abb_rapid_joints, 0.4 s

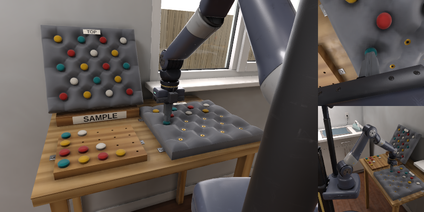R joints -27 46 82 0 52 5, 497 221 36, 0 0 -100, 36 -93 0, 0. Torso joints 542. Base. Camera -195 273 359, 93 -2 -37, -1 -100 5
MoveAbsJ [-26.6,45.8,81.7,0.3,52.4,5.0], vmax, fine, tool0;
g_MoveTo 0.0;
Set_torso [541.6];
Set_base [0.0,0.0,0.0];

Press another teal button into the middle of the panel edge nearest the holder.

MoveAbsJ [-26.6,46.5,81.8,0.3,51.7,5.0], vmax, fine, tool0;
g_MoveTo 0.1;
Set_base [0.1,-0.1,0.0];
